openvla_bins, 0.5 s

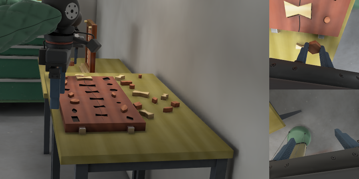R -185 15 1078, -7 96 28, 5 29 -96, 110. L -304 -135 2140, -8 95 29, -99 -3 -16, 30. Base. Camera 568, 8 -96 -28

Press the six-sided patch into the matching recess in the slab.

128 128 128 128 128 128 255 195 150 70 126 149 135 0 128 128 128
